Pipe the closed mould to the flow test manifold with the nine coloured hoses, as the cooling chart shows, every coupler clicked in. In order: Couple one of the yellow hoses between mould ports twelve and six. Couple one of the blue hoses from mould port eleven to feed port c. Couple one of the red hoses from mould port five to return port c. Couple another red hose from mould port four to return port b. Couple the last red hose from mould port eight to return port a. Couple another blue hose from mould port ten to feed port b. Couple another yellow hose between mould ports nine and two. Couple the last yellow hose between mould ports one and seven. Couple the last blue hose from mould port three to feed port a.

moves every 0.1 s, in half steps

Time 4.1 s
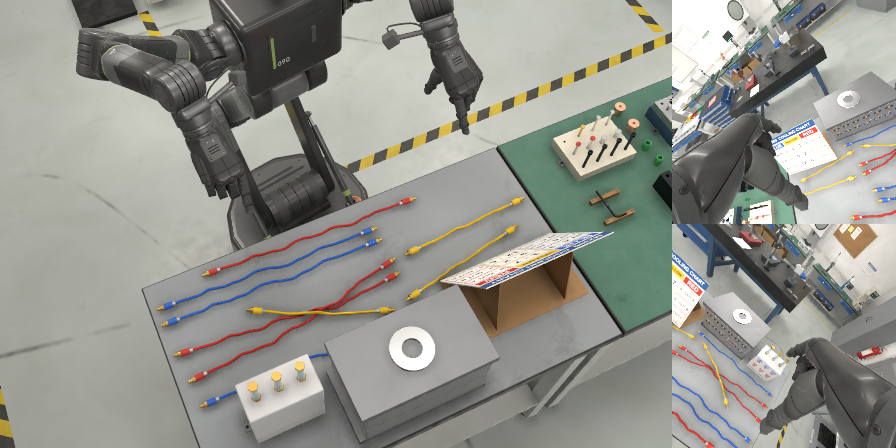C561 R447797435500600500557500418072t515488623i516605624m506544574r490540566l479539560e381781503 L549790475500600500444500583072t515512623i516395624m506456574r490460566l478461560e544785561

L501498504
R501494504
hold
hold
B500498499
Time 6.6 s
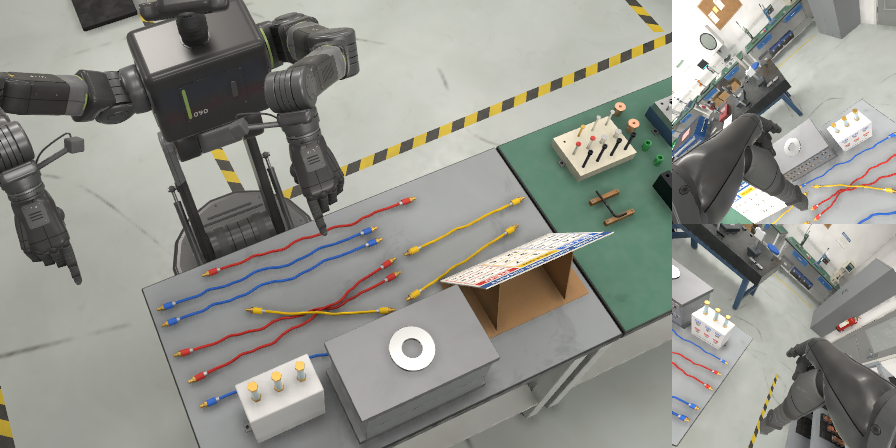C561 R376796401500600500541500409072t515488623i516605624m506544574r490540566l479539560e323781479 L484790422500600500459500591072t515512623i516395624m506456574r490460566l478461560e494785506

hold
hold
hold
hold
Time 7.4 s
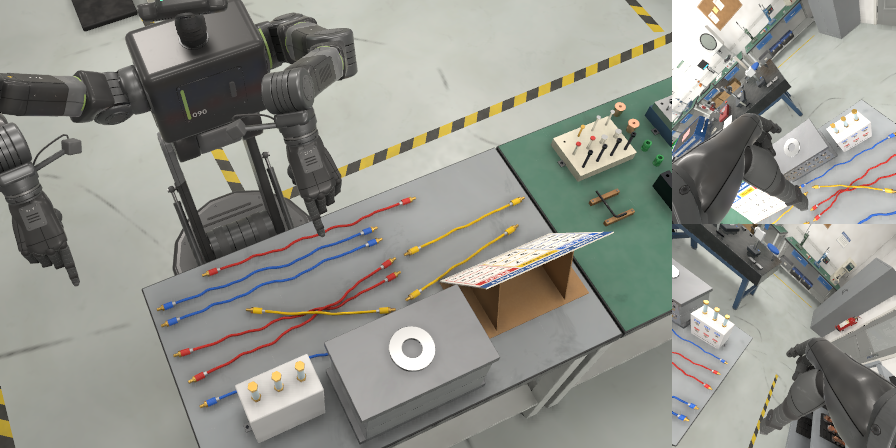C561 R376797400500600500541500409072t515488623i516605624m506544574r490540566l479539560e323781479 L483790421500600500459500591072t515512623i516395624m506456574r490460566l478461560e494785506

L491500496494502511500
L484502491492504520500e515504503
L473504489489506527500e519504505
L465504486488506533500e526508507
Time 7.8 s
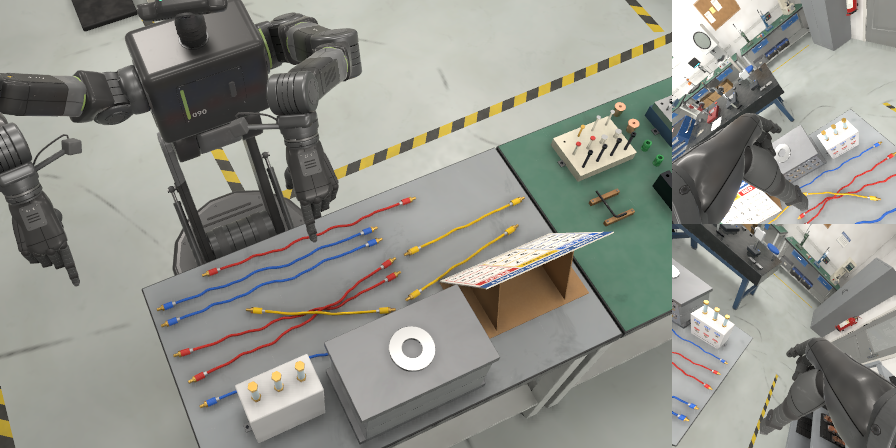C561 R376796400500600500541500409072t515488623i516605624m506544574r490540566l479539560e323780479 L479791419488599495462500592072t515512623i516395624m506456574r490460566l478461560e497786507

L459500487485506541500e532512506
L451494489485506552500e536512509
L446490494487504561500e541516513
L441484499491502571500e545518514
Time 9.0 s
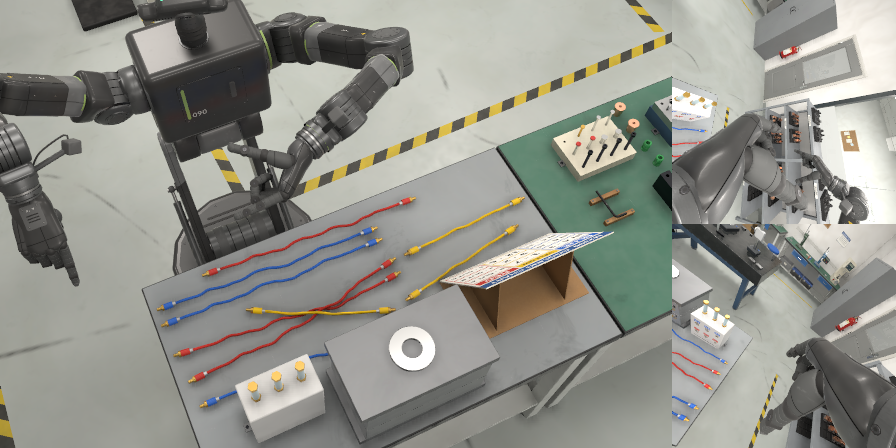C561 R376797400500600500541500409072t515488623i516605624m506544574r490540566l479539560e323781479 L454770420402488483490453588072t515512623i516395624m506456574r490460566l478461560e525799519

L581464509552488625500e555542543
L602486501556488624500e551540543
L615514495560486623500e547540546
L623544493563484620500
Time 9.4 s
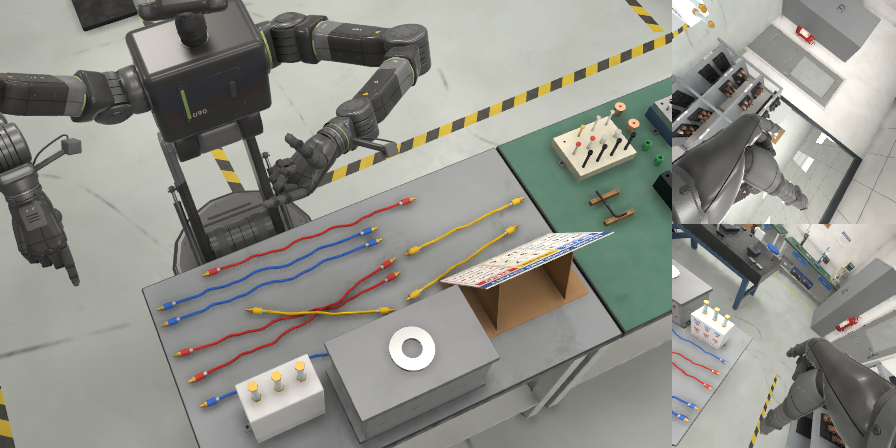C561 R376796400500600500541500409072t515488623i516605624m506544574r490540566l479539560e322781479 L475762420452425455540435565072t515512623i516395624m506456574r490460566l478461560e535806528

L623576493567482618500
L618602500568480613500
L607626508567478609500
L593644521568476603500e530536549
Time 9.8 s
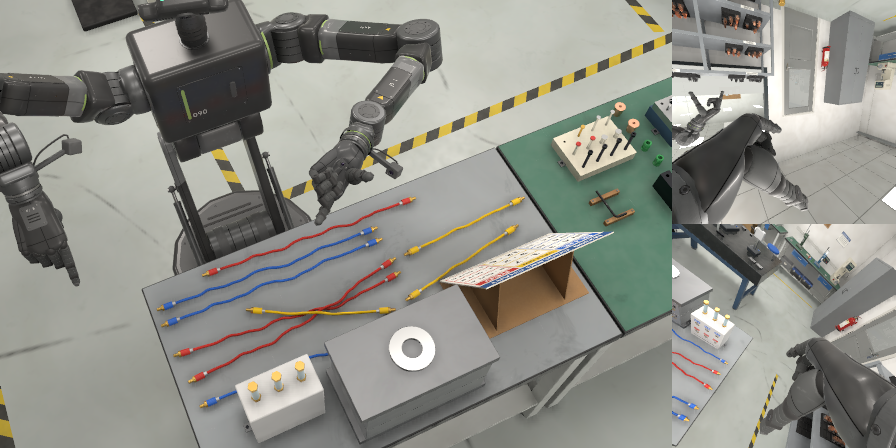C561 R376796400500600500541500409072t515488623i516605624m506544574r490540566l479539560e323781479 L501782418518443420578458547072t515512623i516395624m506456574r490460566l478461560e542814538

L575654533567474595500e525534546
L557660546565472588500e521528547
L541658557561472578500
L527650566560472570500
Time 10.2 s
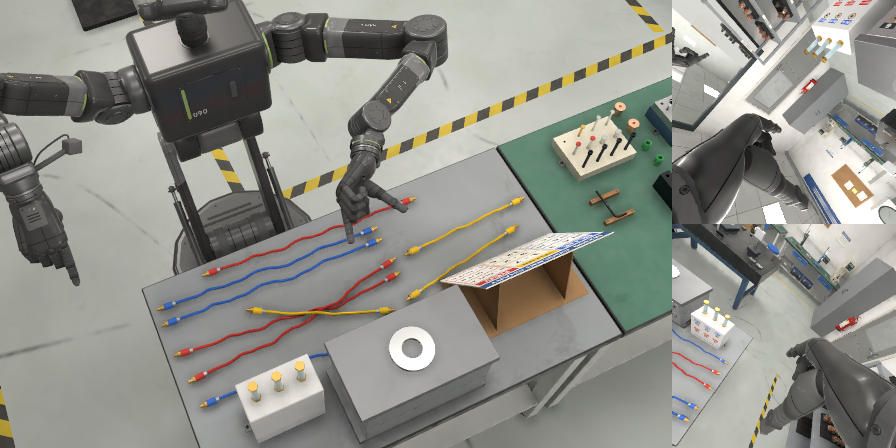C561 R376797400500600500541500409072t515488623i516605624m506544574r490540566l479539560e323781479 L515817426551504414585489551072t515512623i516395624m506456574r490460566l478461560e547820547

L516632572554474561500
L506616574550476552500
L499600571545478543500
L494582564539480535500
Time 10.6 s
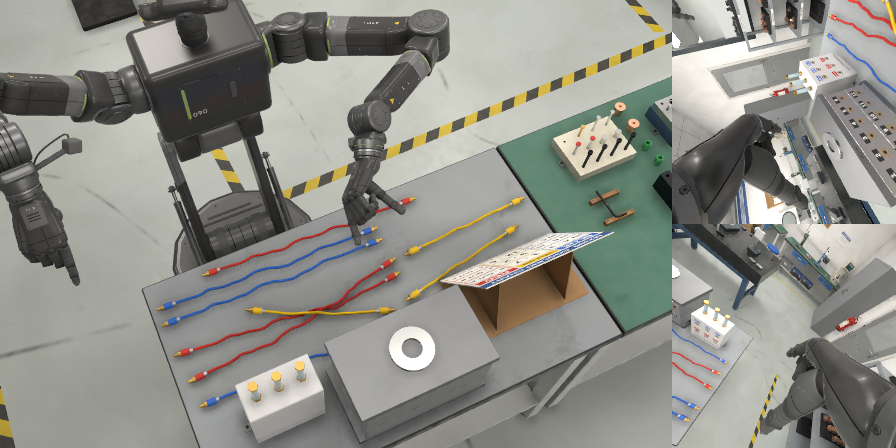C561 R376796401500600500541500409072t515488623i516605624m506544574r490540566l479539560e323781479 L517843441554551433578500563072t515512623i516395624m506456574r490460566l478461560e549824554

L494564554531484527500
L494546542524488520500
L495528529517492513500
L497512517
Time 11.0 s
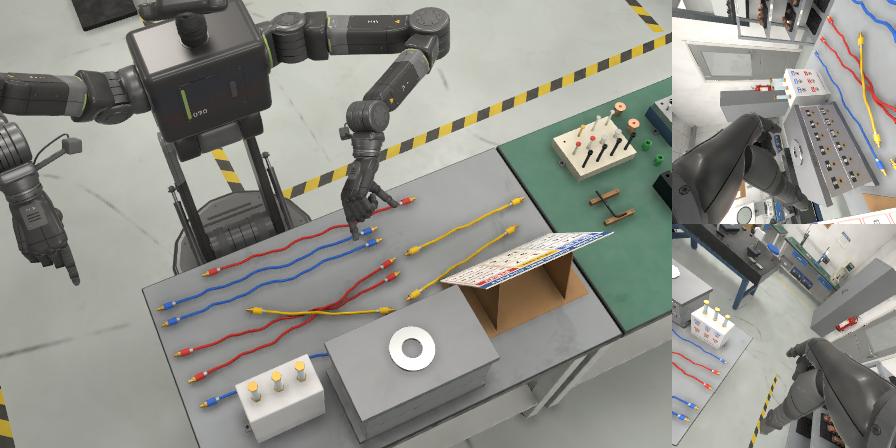C561 R376796401500600500541500409072t515488623i516605624m506544574r490540566l479539560e323781479 L516854450550570449572500570072t515512623i516395624m506456574r490460566l478461560e549826557

L499502506502498502500
hold
hold
hold
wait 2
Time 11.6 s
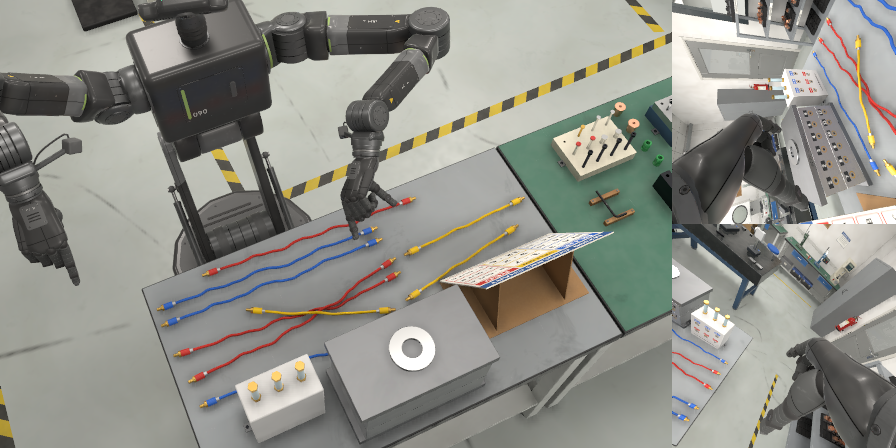C561 R376796401500600500541500409072t515488623i516605624m506544574r490540566l479539560e323781479 L516855451550571450571500570072t515512623i516395624m506456574r490460566l478461560e549826558

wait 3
R502498502501502496500
R504498501500504488500
R507498503502508477500e481508510
R507498505502510467500
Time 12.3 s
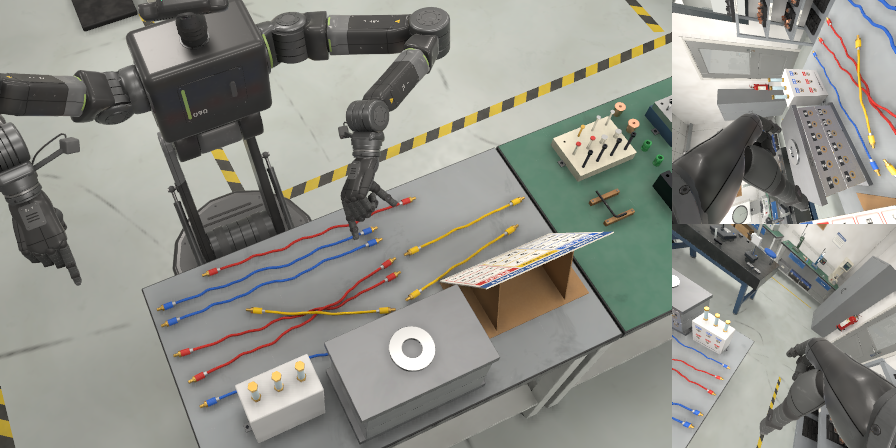C561 R377796401507600501538498408072t515488623i516605624m506544574r490540566l479539560e321782479 L516855451550571450571500570072t515512623i516395624m506456574r490460566l478461560e549826558

R509494504504514457500e466516516
R513492506506516446500e461522520
R516486507512520435500e457526522
R516480507517522426500e453536521 L500498502
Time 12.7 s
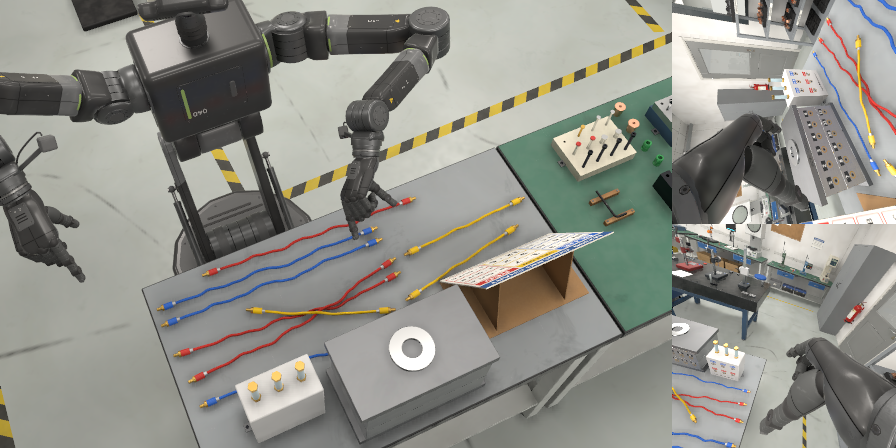C561 R381795402542591503526491404072t515488623i516605624m506544574r490540566l479539560e313786483 L515855451550571450571500570072t515512623i516395624m506456574r490460566l478461560e549826558

R516470507523522414500e449544522
R512464508529524403500e447552522
R505456507537524395500e447560520
R497452505546522388500e450568517
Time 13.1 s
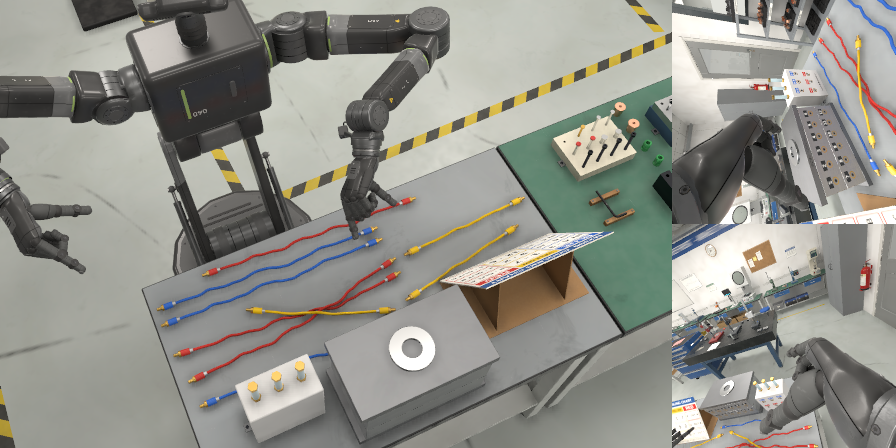C561 R385786403588546506506501400072t515488623i516605624m506544574r490540566l479539560e303795487 L515855451550571450571500570072t515512623i516395624m506456574r490460566l478461560e549826558

R486450501555518382500e454574513
R474456493566514374500e457582508
R463466485573510370500e464588501
R457486476583504368500e472592493
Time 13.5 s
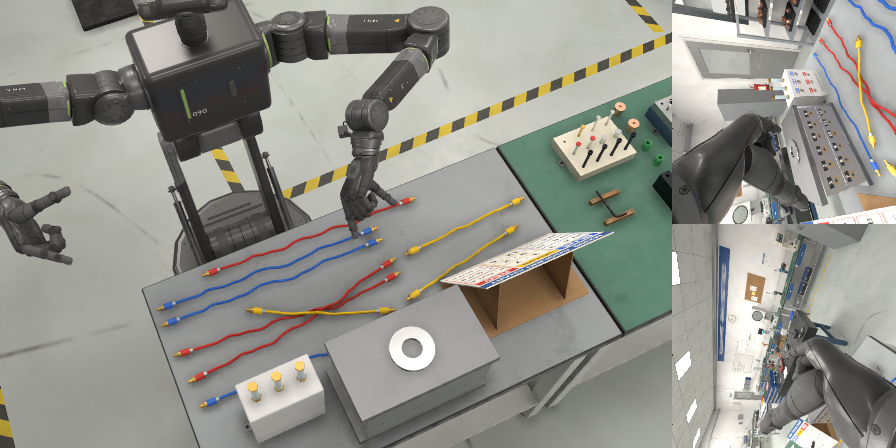C561 R380774402593463496512539409072t515488623i516605624m506544574r490540566l479539560e295811489 L515855451550571450571500570072t515512623i516395624m506456574r490460566l478461560e549825558

R455510468589498367500e481596485
R462536462593492369500
R476564460595490374500
R491584461594492385500
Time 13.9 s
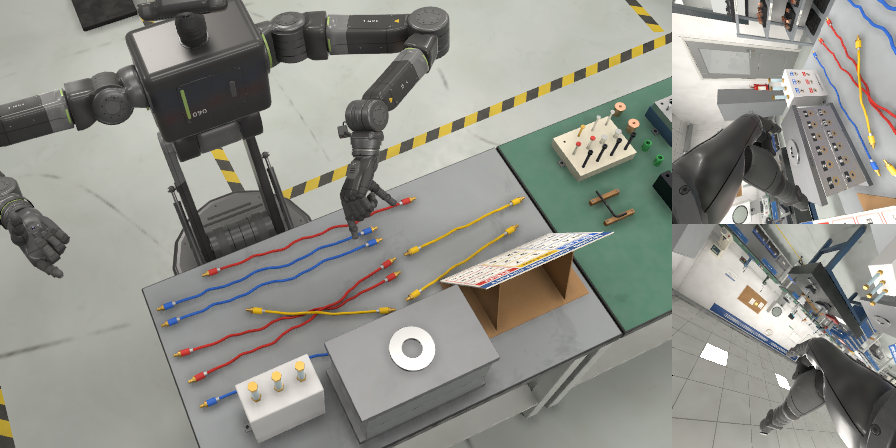C561 R370779393534417455562555444072t515488623i516605624m506544574r490540566l479539560e293829485 L515855451550571450571500570072t515512623i516395624m506456574r490460566l478461560e549826558

R504598467590494396500e513570463
R518608476588498404500e521562459
R530612488584500415500e523554461
R543614504582500426500e527546460
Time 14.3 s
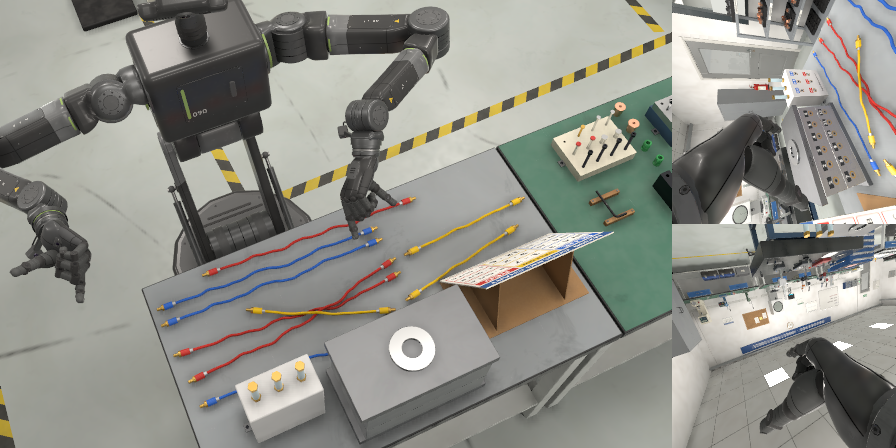C561 R371801386488453413593527473072t515488623i516605624m506544574r490540566l479539560e296842477 L515855451550571450571500570072t515512623i516395624m506456574r490460566l478461560e549826558

R552616519580502436500e531538460
R559612534575504445500e533530459
R564604547571506454500e533526459
R564596557566506461500e539522458
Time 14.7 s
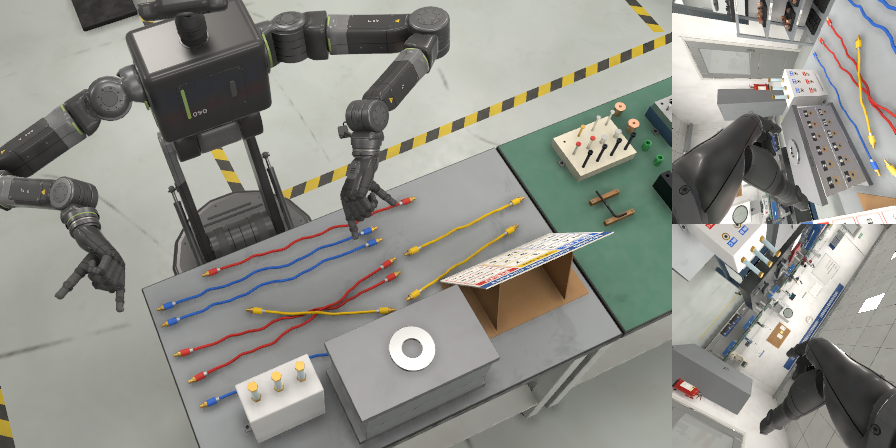C561 R382826391479510403598501479072t515488623i516605624m506544574r490540566l479539560e303848469 L515855451550571450571500570072t515512623i516395624m506456574r490460566l478461560e549826558

R559586564562506470500e539518460
R551576568555508478500e534512465
R543564569548508485500e533508467
R535554567543508490500e531504470
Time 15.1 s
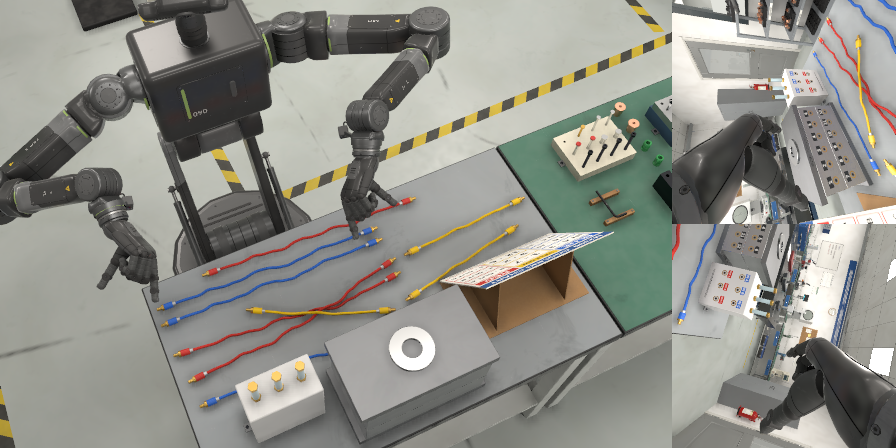C561 R393844405479549416596494473072t515488623i516605624m506544574r490540566l479539560e310851462 L516855451550571450571500570072t515512623i516395624m506456574r490460566l478461560e549825558

R528546562537508493500e529504472
R520536553530508496500e526502477
R515528546522506500500e521500482
R509520535516504501500
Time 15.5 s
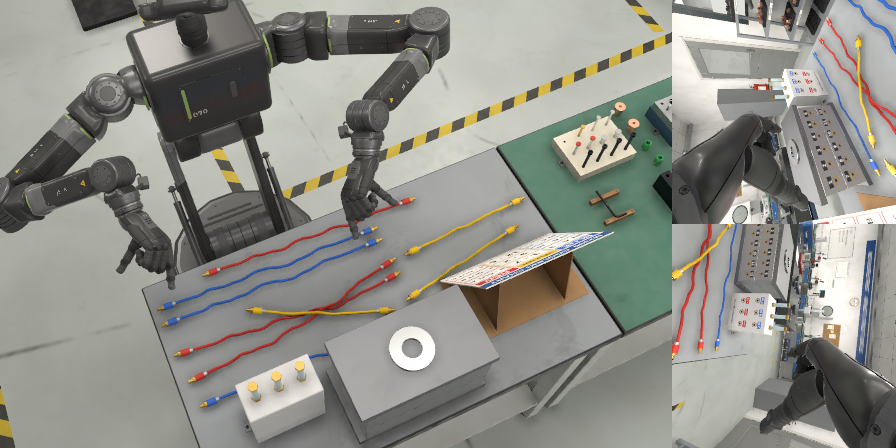C561 R397853416477567429594498467072t515488623i516605624m506544574r490540566l479539560e315852458 L516855451550571450571500570072t515512623i516395624m506456574r490460566l478461560e549826558

R505512526513504502500
R503506516508502500500
hold
hold
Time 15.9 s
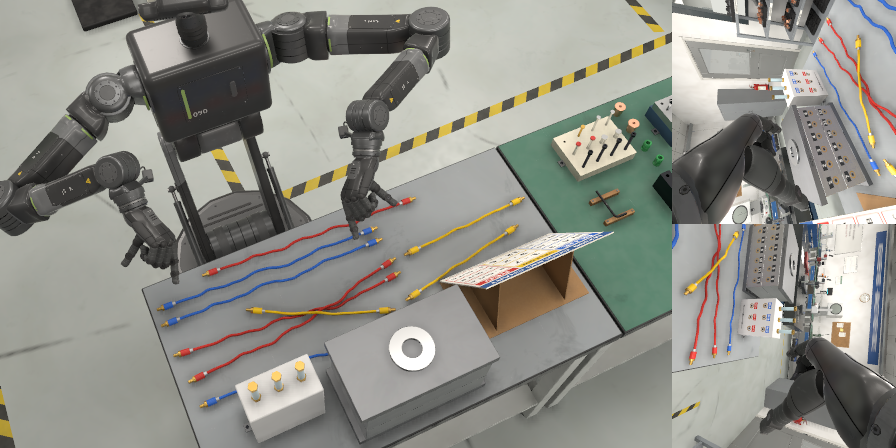C561 R398855420475571434594500465072t515488623i516605624m506544574r490540566l479539560e317852456 L516855451550571450571500570072t515512623i516395624m506456574r490460566l478461560e549826558

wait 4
R498496500
hold
hold
hold
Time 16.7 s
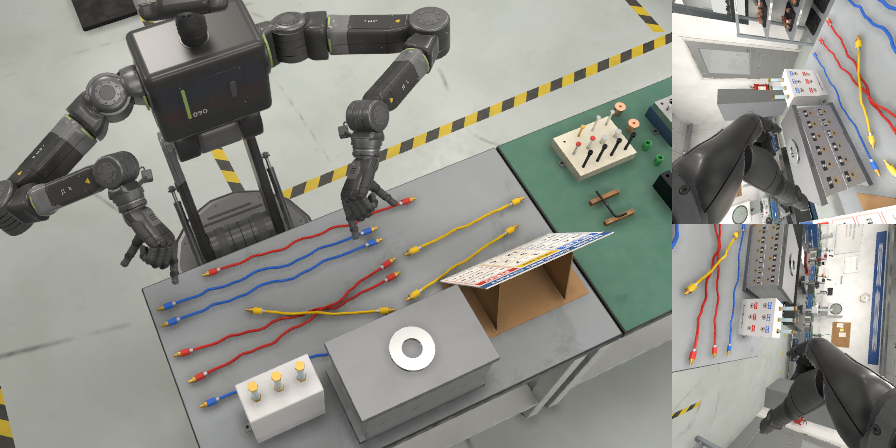C561 R398855420475571434594500465072t515488623i516605624m506544574r490540566l479539560e317852456 L516855451550571450571500570072t515512623i516395624m506456574r490460566l478461560e549826558

R507520507500508500500t500505501i499495501 L501514496500498500500t500495501i499505501
R512540510500518500500t500511501i499489501 L504534489500494500500t500489501i499511501
R519556513500528500500t500511501i500489501 L507552482500486500500t500489501i500511501
R520556510500534500500t500511500i500488497 L508560478500478500500t500489500i500512497
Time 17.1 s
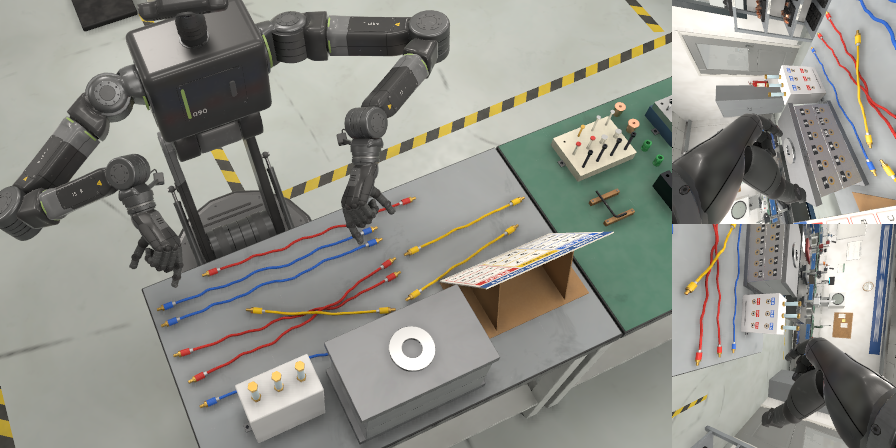C561 R399861421469571437590500455057t515497624i515595625m506544574r490540566l479539560e322856454 L516861449552571452568500573057t515503624i515405625m506456574r490460566l478461560e549828555

R523558512500538500500t500510495i500487488 L508570476500472500500t500490495i500513488
R521556512498540500500t500512488i501486483 L507576474498470500500t500488488i501514483e491526451
R519554513498538500500t500512483i501489486e569532479 L505576475498470500500t500488483i501511486
R519550513500534500500t501509486i502490493e550482472 L505572475500472500500t501491486i502510493
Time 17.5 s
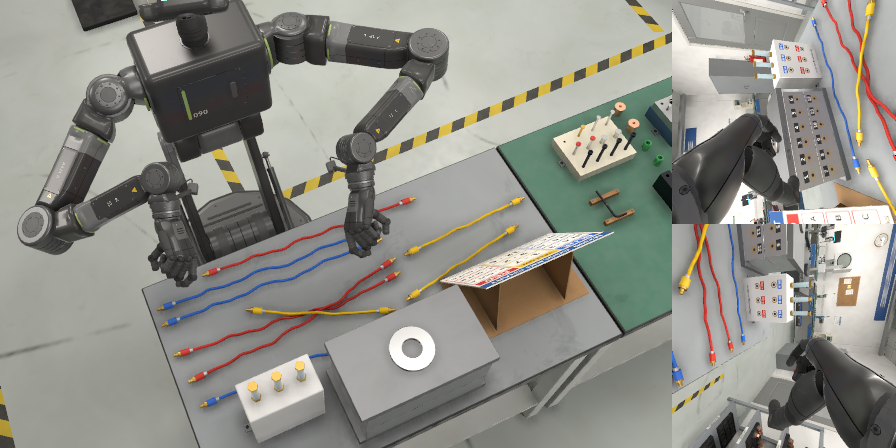C561 R403873424453571447575500434034t516512614i516578609m506544574r490540566l479539560e336864449 L519876444560571463552500585034t516488614i516422609m506456574r490460566l478461560e548833546

R519546513500532500500t501511492i501490498e540424462 L506568477500474498500t501489492i501510498
R514544510500530500500t501511498i501495500e537390458 L506566479500476498500t501489498i501505500
R512542508500530500500t501511499i500495500e546386463 L507562480500476498500t501489499i500505500
R512548510502534500500t500501500i500498500e564400470 L506568479500474500500t500499500i500502500
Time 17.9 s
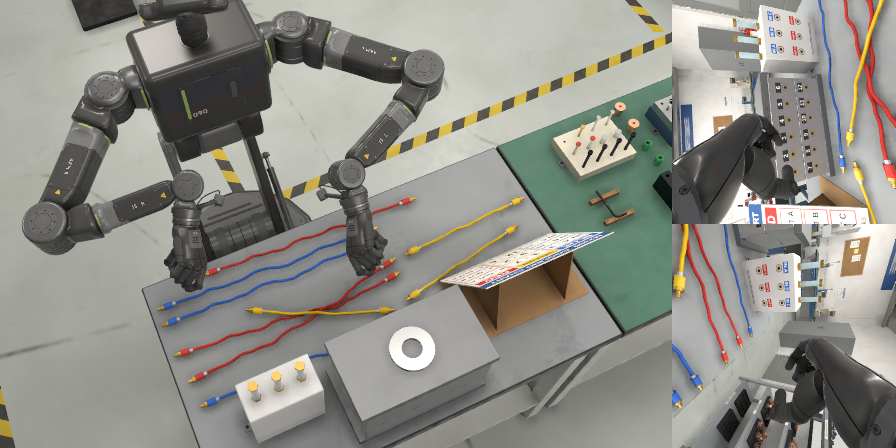C561 R406882426443570458559499419017t517525607i517570608m506544574r490540566l479539560e344846441 L520889440566571475536500593017t517475607i517430608m506456574r490460566l478461560e545839536

R512554512502538500500t500503498i501491497m500500498r500501498l500500498e581420477 L507576474500470500500t500497498i501509497m500500498r500499498l501500498
R514556512500540500500t500497500i500498500m501500500r500501500l501500500e588446483 L507578472498470500500t500503500i500502500m501500500r500499500l501500500
R516556511500540500500t500502500m500500501e588470490 L507576474498470500500t500498500m500500501
R516556511500540500500t500503500i500498500m500500501l500500501e582488495 L508570476500472498500t500497500i500502500m500500501r500500501l500500501
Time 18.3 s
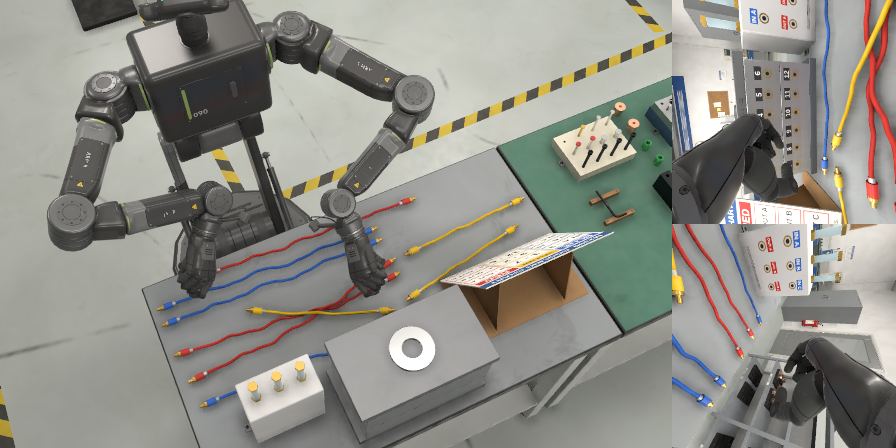C561 R408894428434570475536500407014t517525606i517565607m507544574r490541566l479539559e361835438 L522905435569571489516500599014t517475606i517435607m507457574r490459566l479461560e539848525

R516556511500540498500t501511497i502490496m500500497r500500498l500500498e573502499 L506566479500474498500t501489497i502510496m500500497r500500497l500500498
R514556512500538498500t500501500i500499500m499500500r500499500l499500500e565516502 L505558483500478500500t500499500i500501500m499500500r500501500l500500499
R514556512500538498500i499504501m500500501l500500501e562524505 L503552485500480500500i499496501m500500501l500500501
R514554512500536500500t500496502l500500501e556526506 L504544487500484500500t500504502r500500502l500500501
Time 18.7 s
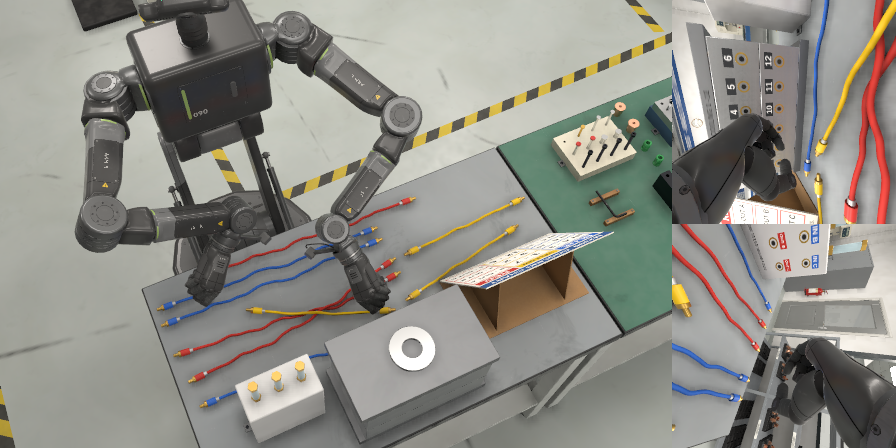C561 R411905431429571493509499400008t517530605i518563607m506543574r490540565l478539559e375837438 L524918431570571501500500600008t517470605i518437607m506457574r490460565l479461559e532856517

R514550510502534500500r500500501e548526507 L502538491500486498500
R510542508502524500500e540512507 L501530496498490498500
R505532507500514498500e532500506 L498522500
R503518504e521496504 L498512502
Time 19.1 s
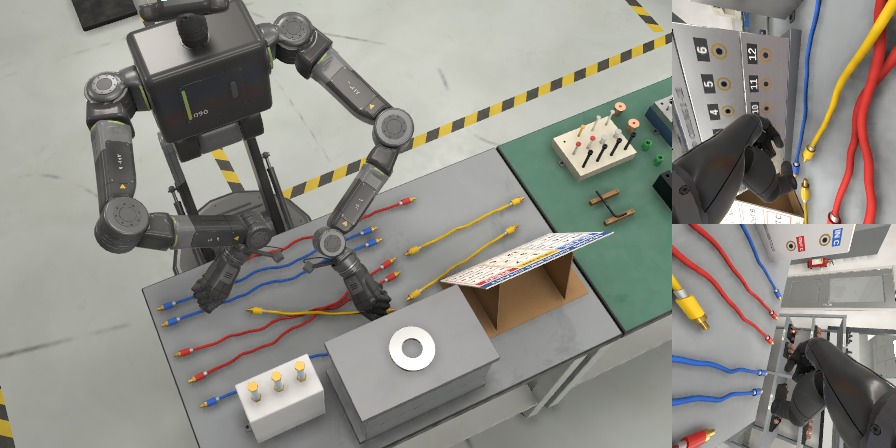C561 R414915433429571506491500400012t517528606i517566607m506543574r490540566l478539560e384840440 L524925430571571505492500600012t517472606i517434607m506457574r490460566l479461560e528860514

L498502502500500500500
hold
L498498500
R498498502500500500500
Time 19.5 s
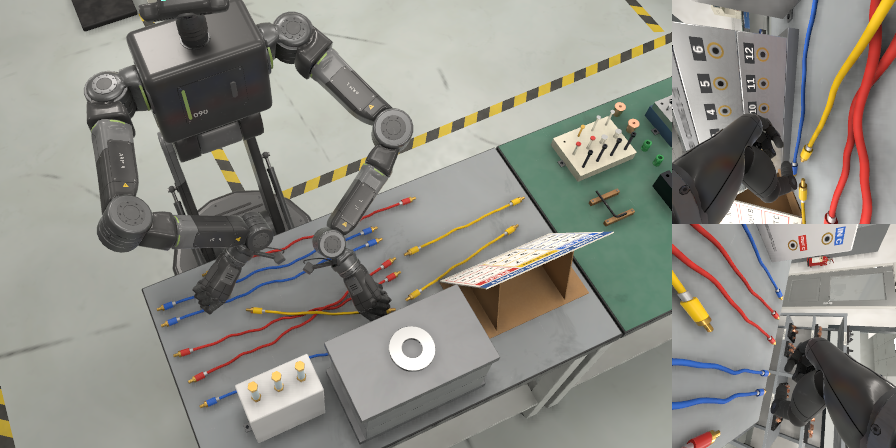C561 R414916433430571506491500400012t517528607i517566607m506543574r490540566l478539560e385839440 L524926430571571505492500600012t517472606i517434607m506457574r490460566l479461560e528861514

R498498502 L500508502
L501528504
L501542506
L499544504
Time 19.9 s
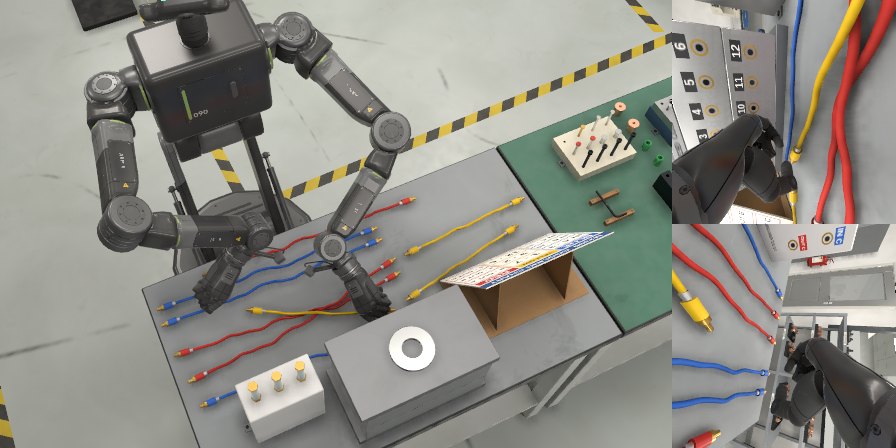C561 R414916433430571506491500400012t517528607i517566607m506543574r490540566l478539560e385839440 L525932431571571505492500600012t517472606i517434607m506457574r490460566l479461560e527863514

L498536502
L498526502500500500500
L500516502
hold
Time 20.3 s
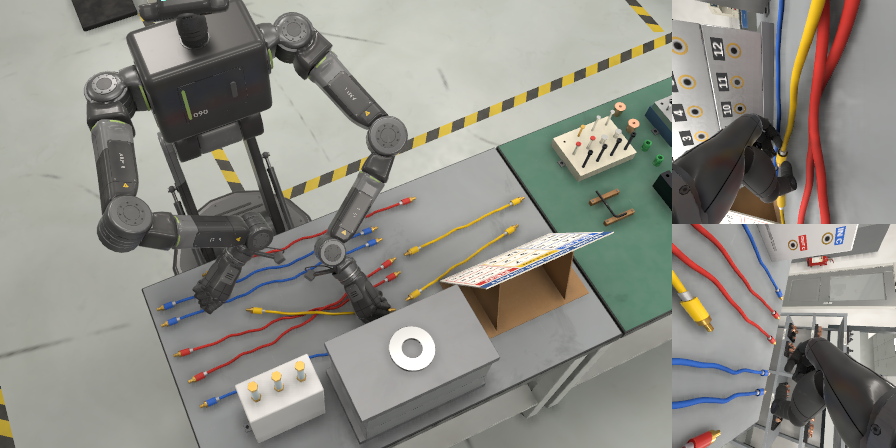C561 R414916433430571506491500400012t517528607i517566607m506543574r490540566l478539560e385839440 L525937431571571506492500600011t517472606i517434607m506457574r490460566l479461560e525867514

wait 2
L498498502t501498500i500502500
Lt501495500i501504500
L498496500
Li501504500
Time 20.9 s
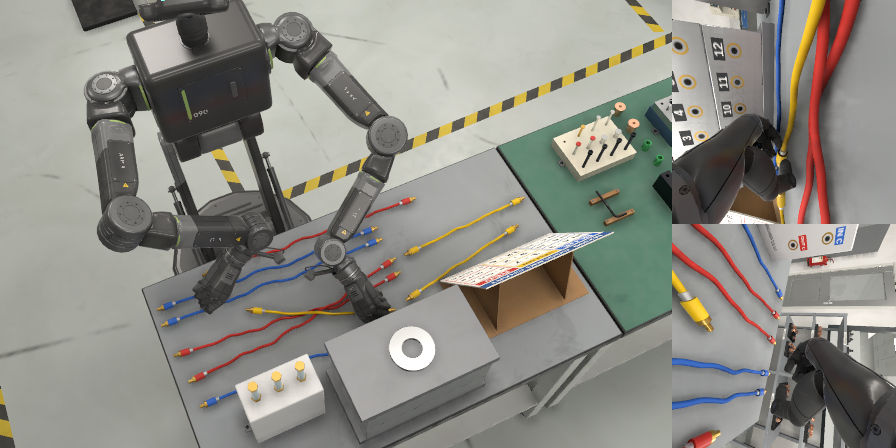C561 R414916433430571506491500400012t517528607i517566607m506543574r490540566l478539560e385840440 L525937431570571505492500600007t517468606i518437607m506457574r490460566l479461560e525867514

Li500504500
Li500504500
Lt500501499i500501499
Lt501496497i501505497m500500497r500500497l500500498
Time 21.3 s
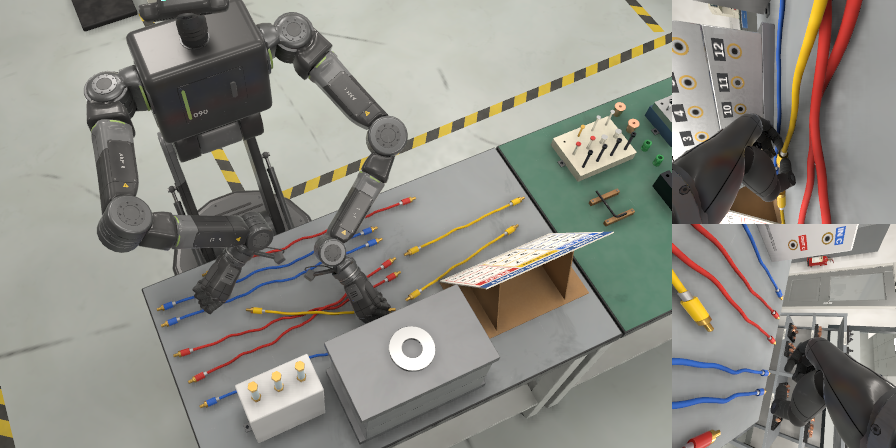C561 R414916433430571506491500400012t517528607i517566607m506543574r490540566l478539560e385839440 L525936430570571506492500600004t517467606i518439608m506457574r490460566l479461560e525867514

Lt501494497i501506497l501500497
Lt501496498i501504498m500500497r500500497
Lt500495498i501506498m500500497r500500497l501499497
Lm500500497r500500497
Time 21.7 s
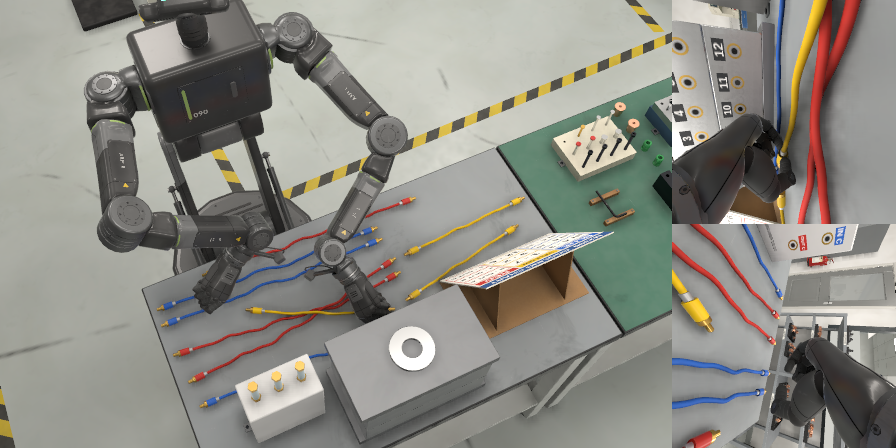C561 R414916433430571506491500400012t517528607i517566607m506543574r490540566l478539560e385839440 L525936431570571506492500600003t518467605i519440607m506457571r490460563l479461557e525867514

Lm500500497r500500497l500500498
Lt500495498m500500497r500500497l500500498
hold
Lm500500497r500499497l500499498
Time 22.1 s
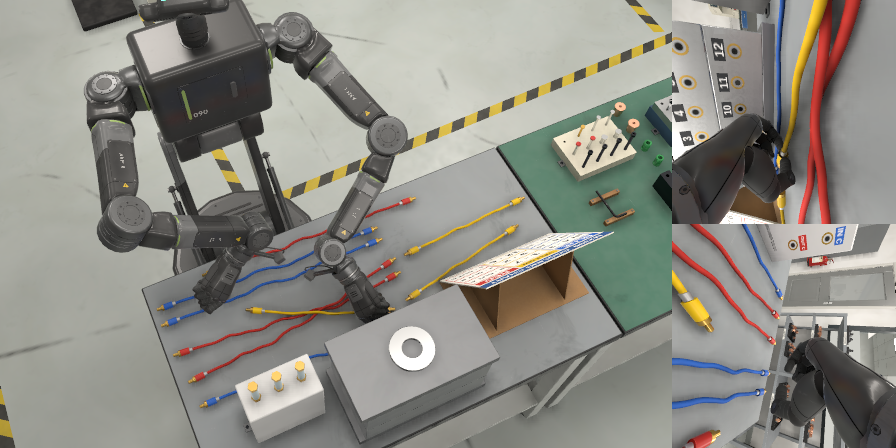C561 R414916433430571506491500400012t517528607i517566607m506543574r490540566l478539560e385839440 L525936431570571506492500600003t518467606i518440607m506456567r490460559l479460554e525867514

hold
Lm500500497l500499498
L498490502500504500500m500499498r499499499
L496478503500512500500
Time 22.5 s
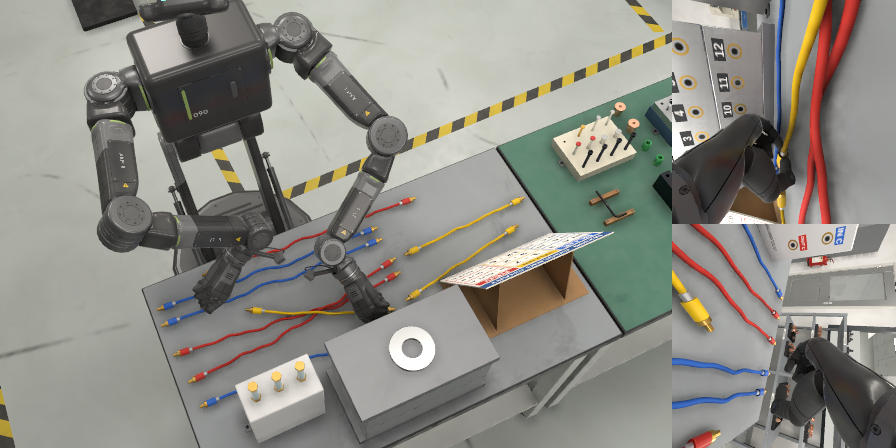C561 R414916433430571506491500400012t517528607i517566607m506543574r490540566l478539560e385839440 L525936431570571505493500600003t518467606i518440607m506456564r490459557l478459552e525866514

L494472503500520500500
L492476501500528500500m500499499r500499499l500499499
R502486502e506484501 L489482498500532500500
R510470500e517464503 L489484494500534500500e521478516
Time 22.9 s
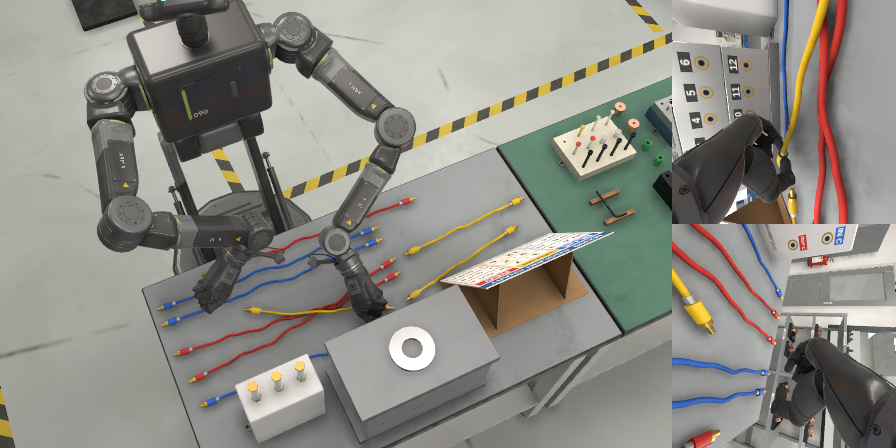C561 R414915433430571507491500400012t517528607i517566607m506543574r490540566l478539560e385839440 L523932430570571493511500599004t518467606i518440608m506455563r490458556l478458551e530863518

R532472498e534468510 L486486492500534500500e519478515
R556492496e554496514 L486488492500534500500e517480515
R572516495e567522520 L486490492500532500500e515486515
R576528494 L486492492500532502500e515486514
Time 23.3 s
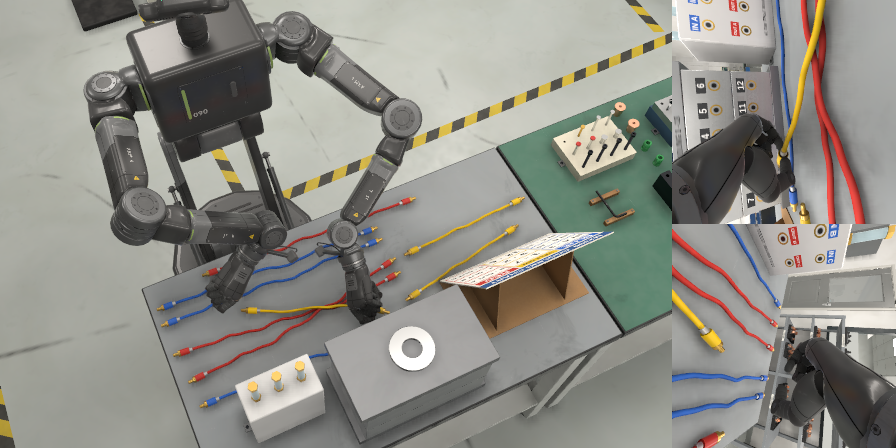C561 R424913432429571507491500400012t517528607i517566607m506543574r490540566l478539560e394836443 L521930428567571477533499594004t518467606i518440608m506455563r490458556l478458551e534859521

R570532495 L486490490498534502500e512486510
R562530496 L486490490498534500500
R550528497e537548524 L486492492500534500500
R540528499e528556521 L484494491500532500500
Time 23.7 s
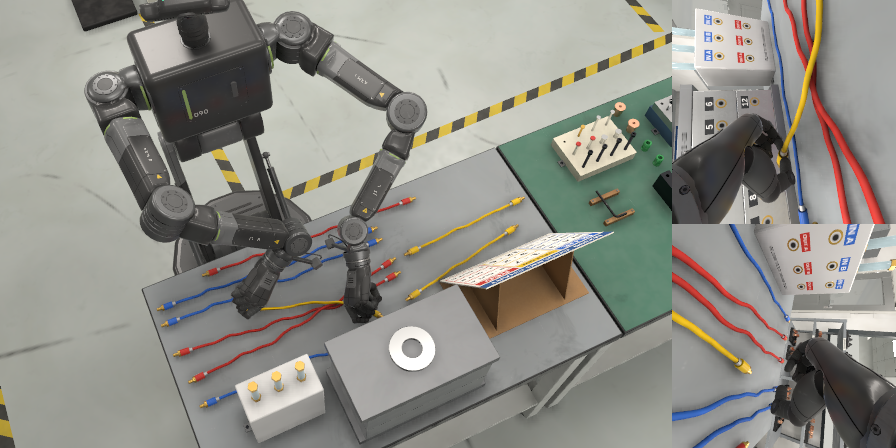C561 R438919431429570507490500400012t517528606i517566607m506543574r490540566l478539560e406844448 L518929425559571462554500584004t518467606i518440608m506455563r490458556l478458551e536856524

R522530500e515550515 L484492489500526500500
R510526498e506538511 L483492487500516500500
R502518500 L486492488
L491494496500502500500
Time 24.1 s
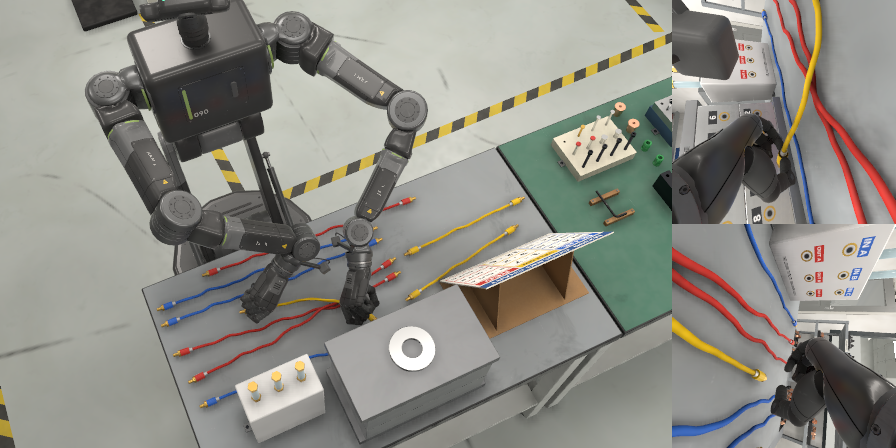C561 R441925431429570507490500400012t517528606i517566607m506543574r490540566l478539560e408852451 L515928422554571455564500577004t518467606i518440608m506455563r490458556l478458551e536854523

R498502502
hold
hold
L498498500
hold
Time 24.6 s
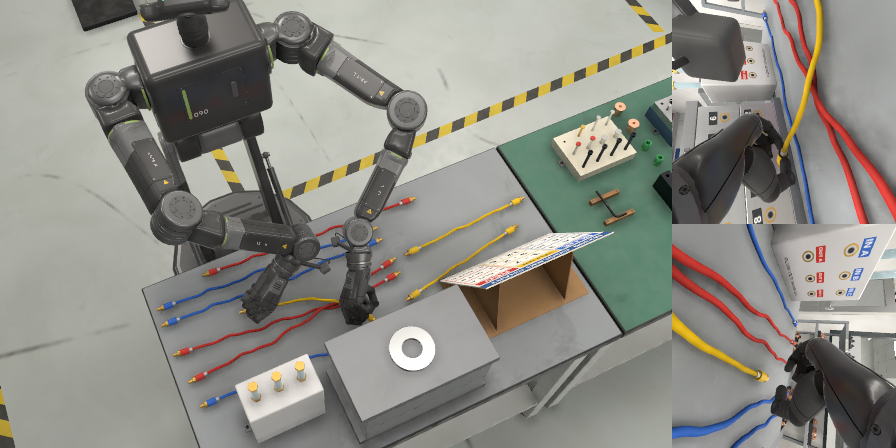C561 R441925431430571506491500400012t517528606i517566607m506543574r490540566l478539560e408853451 L515928422554571455564500577004t518467606i518440608m506455563r490458556l478458551e536854523

R496496501
hold
R496498501
hold
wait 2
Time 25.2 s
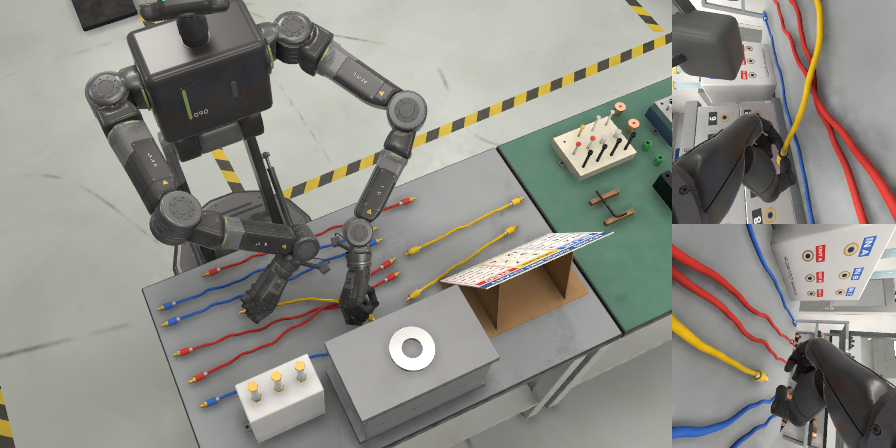C561 R441925431430571506491500400012t517528607i517566607m506543574r490540566l478539560e407853451 L515928422554571455564500577004t518467606i518440608m506455563r490458556l478458551e536854523

R496510503502486500500e491512498
R497522505502472500500e479520494
R495530505500464500500
R495532505498464500500
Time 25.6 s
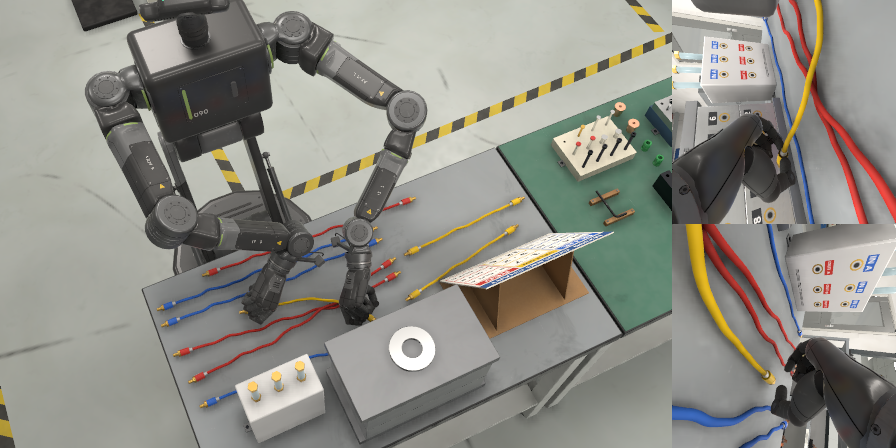C561 R441930431429571494509500400012t517528606i517566607m506543574r490540566l478539560e405855450 L515928422554571455564500577004t518467606i518440608m506455563r490458556l478458551e536854523

R497530505500466500500
R497530505500470500500
R496526503500480498500
R496520503
